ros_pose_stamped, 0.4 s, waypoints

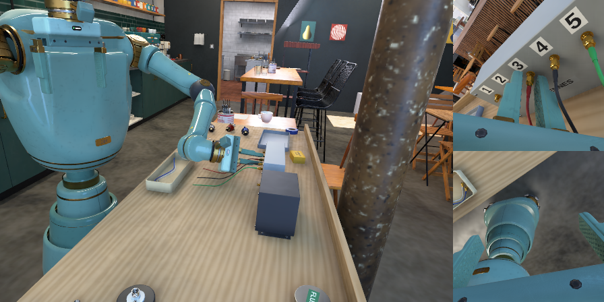R 385 -224 1161, 0 0 -100, 0 -100 0, 110. L 634 191 922, 76 62 -19, 17 -47 -87, 15. Base. Camera 947 -591 1255, -45 82 -35, 87 50 5
right_pose: {position: {x: 0.3851, y: -0.2236, z: 1.1612}, orientation: {x: 1.000, y: 0.000, z: 0.001, w: 0.000}}
right_gripper: {position: 0.1100}
left_pose: {position: {x: 0.6345, y: 0.1913, z: 0.9218}, orientation: {x: -0.755, y: 0.152, z: -0.406, w: 0.493}}
left_gripper: {position: 0.0155}
base: {forward: 0.0000, left: 0.0000, turn_left: 0.000}

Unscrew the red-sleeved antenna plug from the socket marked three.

right_pose: {position: {x: 0.3850, y: -0.2236, z: 1.1612}, orientation: {x: 1.000, y: 0.000, z: 0.001, w: 0.000}}
left_pose: {position: {x: 0.6349, y: 0.1913, z: 0.9218}, orientation: {x: -0.755, y: 0.152, z: -0.405, w: 0.492}}
left_gripper: {position: 0.0105}
base: {forward: 0.0001, left: -0.0001, turn_left: 0.000}
